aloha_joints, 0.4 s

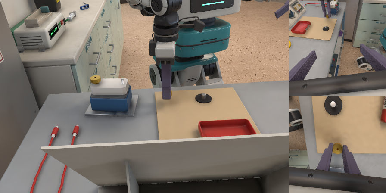R joints -43 132 39 91 -60 78 -37, 481 -346 51, 0 0 -100, 90 -44 0, 27. L joints 75 48 -44 94 124 -87 141, 451 110 188, -9 -82 -56, -100 4 9, 128. Torso joints 238. Camera 1065 -589 449, -80 24 -55, 32 95 -6
[1.301, 0.839, -0.776, 1.633, 2.172, -1.517, 2.469, 1.00, -0.749, 2.303, 0.677, 1.597, -1.051, 1.368, -0.653, 0.21, 0.238]

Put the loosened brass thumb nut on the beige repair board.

[1.300, 0.839, -0.776, 1.632, 2.172, -1.517, 2.468, 1.00, -0.800, 2.293, 0.678, 1.611, -1.085, 1.324, -0.617, 0.36, 0.239]
